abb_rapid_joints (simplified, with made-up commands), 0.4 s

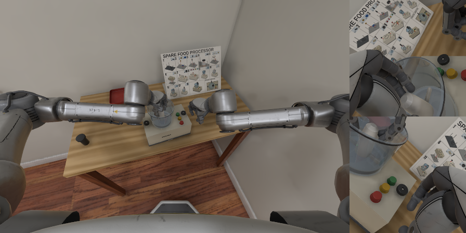R joints 58 56 -82 131 28 -63 72, 542 -102 154, 0 0 -100, 88 48 0, 15, tips 16 29 122, 18 73 124, 7 47 80, -11 44 71. L joints 59 50 -77 129 30 -73 74, 563 71 180, 1 1 -100, -92 40 -1, 36, tips 14 -24 135, 26 -77 135, 7 -77 135, -11 -44 68. Torso joints 835. Base. Head 0 52. Camera 132 0 686, 62 0 -79, 0 -100 0
T_ROB_R: MoveAbsJ [58.0,56.5,-82.1,130.8,27.6,-63.2,71.9], v10, fine, tool0;
T_ROB_R: g_MoveTo 14.7;
T_ROB_R: Set_thumb [16.1,28.9,122.4];
T_ROB_R: Set_index [17.6,72.7,124.0];
T_ROB_R: Set_middle [6.9,47.0,80.1];
T_ROB_R: Set_ring [-10.8,43.8,71.0];
T_ROB_L: MoveAbsJ [59.0,49.9,-76.5,128.8,30.4,-72.9,73.9], v10, fine, tool0;
T_ROB_L: g_MoveTo 36.0;
T_ROB_L: Set_thumb [14.2,-24.5,134.5];
T_ROB_L: Set_index [25.8,-76.6,135.2];
T_ROB_L: Set_middle [6.5,-76.7,135.1];
T_ROB_L: Set_ring [-10.6,-44.4,68.3];
Set_torso [834.7];
Set_base [0.0,0.0,0.0];
Set_head [0.0,51.6];

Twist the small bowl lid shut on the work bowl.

T_ROB_R: g_MoveTo 14.5;
T_ROB_R: Set_thumb [16.0,29.1,122.4];
T_ROB_R: Set_index [17.6,72.5,123.9];
T_ROB_R: Set_middle [6.9,47.3,79.7];
T_ROB_R: Set_ring [-10.7,44.0,70.6];
T_ROB_L: MoveAbsJ [61.9,51.1,-75.6,130.6,33.9,-74.1,74.4], v80, fine, tool0;
T_ROB_L: g_MoveTo 36.6;
T_ROB_L: Set_thumb [14.2,-24.9,134.5];
T_ROB_L: Set_index [25.8,-76.9,135.2];
T_ROB_L: Set_middle [6.5,-76.8,135.1];
T_ROB_L: Set_ring [-10.6,-43.4,70.8];
